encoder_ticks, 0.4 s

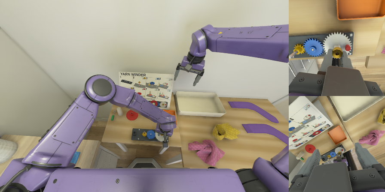R joints 150 27 29 94 116 87 -151, 520 -225 364, 0 0 -100, -42 -91 0, 94. L joints 103 -14 55 95 85 60 -112, 318 -116 67, 0 -1 -100, -31 -95 1, 25. Torso joints 838. Base. Head 0 52. Camera 125 0 727, 62 0 -79, 0 -100 0
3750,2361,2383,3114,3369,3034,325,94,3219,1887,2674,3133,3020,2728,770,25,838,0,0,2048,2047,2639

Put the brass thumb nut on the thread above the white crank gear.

3748,2361,2382,3114,3369,3032,325,94,3226,1886,2659,3128,3044,2711,179,0,839,0,0,2048,2048,2639
